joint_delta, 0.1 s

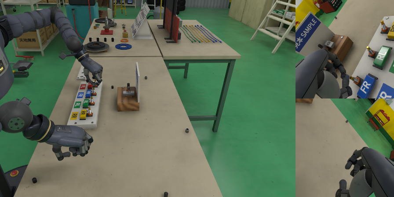R joints 93 107 -96 126 83 -47 6, 399 -419 124, 6 1 -100, 96 26 6, 15, tips 17 26 106, 17 68 108, 7 44 74, -10 40 66, -21 39 59. L joints 95 50 -109 125 53 -45 50, 471 98 79, 4 -3 -100, -76 65 -5, 3, tips 18 -33 106, 18 -58 108, 7 -45 63, -11 -42 56, -22 -42 51. Torso joints 652. Base. Camera 475 -926 621, 22 82 -52, 97 -24 3

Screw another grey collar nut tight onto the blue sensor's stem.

R500500500500500500500499t500499501i500500500m500500500r500500500l500500500 L488498500504481498512497t500495498i501507496m500500500r500500500l500500500 B500500500
